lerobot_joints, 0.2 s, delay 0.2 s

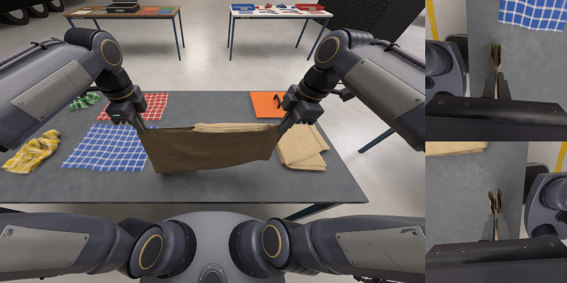R joints 8 -1 20 90 -11 93 -78, 359 -223 1126, 0 14 -99, -100 -1 0, 5. L joints -14 0 4 91 -19 95 -73, 358 227 1126, 0 -1 -100, 100 1 0, 4. Torso joints 452. Base. Head 0 52. Camera 47 0 1459, 61 0 -79, 0 -100 0
{"right_j1.pos": 7.9, "right_j2.pos": -1.2, "right_j3.pos": 20.2, "right_j4.pos": 90.4, "right_j5.pos": -11.2, "right_j6.pos": 93.2, "right_j7.pos": -78.4, "right_grip.pos": 4, "left_j1.pos": -13.6, "left_j2.pos": -0.3, "left_j3.pos": 4.0, "left_j4.pos": 90.9, "left_j5.pos": -18.9, "left_j6.pos": 95.2, "left_j7.pos": -72.8, "left_grip.pos": 4, "t1.pos": 452.1, "forward.pos": 0.0, "left.pos": 0.0, "turn_left.pos": 0.0, "pan.pos": 0.0, "tilt.pos": 52.1}

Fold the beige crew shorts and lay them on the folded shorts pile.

{"right_j1.pos": 7.7, "right_j2.pos": -6.8, "right_j3.pos": 19.8, "right_j4.pos": 93.3, "right_j5.pos": -9.4, "right_j6.pos": 95.8, "right_j7.pos": -79.1, "right_grip.pos": 0, "left_j1.pos": -14.7, "left_j2.pos": -5.2, "left_j3.pos": 5.2, "left_j4.pos": 93.6, "left_j5.pos": -18.6, "left_j6.pos": 98.5, "left_j7.pos": -71.4, "left_grip.pos": 5, "t1.pos": 452.1, "forward.pos": -0.1, "left.pos": -0.2, "turn_left.pos": 0.0, "pan.pos": 0.0, "tilt.pos": 52.1}
